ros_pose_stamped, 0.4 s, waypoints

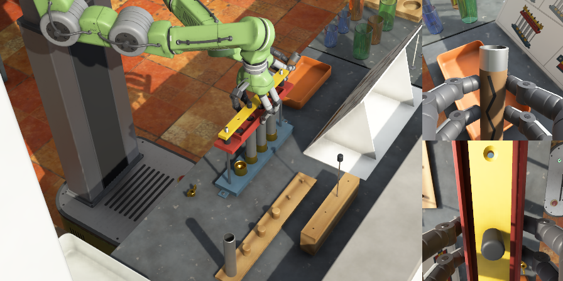R 540 -6 886, -1 0 -100, -100 1 1, 50, tips 18 -33 146, 18 33 146, -18 33 146, -18 -33 146. L 484 246 829, 42 65 -64, 84 -54 0, 21, tips 18 19 146, 18 -19 146, -18 -18 146, -18 18 146. Base. Camera 1269 -1147 2147, -43 56 -71, 82 56 -6
right_pose: {position: {x: 0.5401, y: -0.0056, z: 0.8865}, orientation: {x: 0.703, y: -0.711, z: -0.004, w: 0.003}}
right_gripper: {position: 0.0501}
right_thumb: {thumb_x: 0.0184, thumb_y: -0.0328, thumb_z: 0.1462}
right_index: {index_x: 0.0184, index_y: 0.0332, index_z: 0.1463}
right_middle: {middle_x: -0.0184, middle_y: 0.0332, middle_z: 0.1463}
right_ring: {ring_x: -0.0184, ring_y: -0.0329, ring_z: 0.1464}
left_pose: {position: {x: 0.4839, y: 0.2460, z: 0.8286}, orientation: {x: -0.795, y: -0.432, z: -0.373, w: 0.205}}
left_gripper: {position: 0.0213}
left_thumb: {thumb_x: 0.0184, thumb_y: 0.0186, thumb_z: 0.1462}
left_index: {index_x: 0.0184, index_y: -0.0187, index_z: 0.1458}
left_middle: {middle_x: -0.0184, middle_y: -0.0184, middle_z: 0.1462}
left_ring: {ring_x: -0.0184, ring_y: 0.0184, ring_z: 0.1461}
base: {forward: 0.0000, left: 0.0000, turn_left: 0.000}

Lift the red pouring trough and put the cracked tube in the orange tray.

right_pose: {position: {x: 0.5398, y: -0.0054, z: 0.8888}, orientation: {x: 0.703, y: -0.711, z: -0.004, w: 0.003}}
right_gripper: {position: 0.0355}
right_thumb: {thumb_x: 0.0184, thumb_y: -0.0150, thumb_z: 0.1415}
right_index: {index_x: 0.0184, index_y: 0.0073, index_z: 0.1388}
right_middle: {middle_x: -0.0184, middle_y: 0.0082, middle_z: 0.1393}
right_ring: {ring_x: -0.0184, ring_y: -0.0076, ring_z: 0.1388}
left_pose: {position: {x: 0.5052, y: 0.2957, z: 0.8098}, orientation: {x: -0.779, y: -0.589, z: -0.170, w: 0.129}}
left_gripper: {position: 0.0064}
left_thumb: {thumb_x: 0.0184, thumb_y: 0.0019, thumb_z: 0.1393}
left_index: {index_x: 0.0184, index_y: 0.0039, index_z: 0.1362}
left_middle: {middle_x: -0.0184, middle_y: 0.0054, middle_z: 0.1358}
left_ring: {ring_x: -0.0184, ring_y: -0.0047, ring_z: 0.1359}
base: {forward: 0.0001, left: 0.0002, turn_left: 0.000}
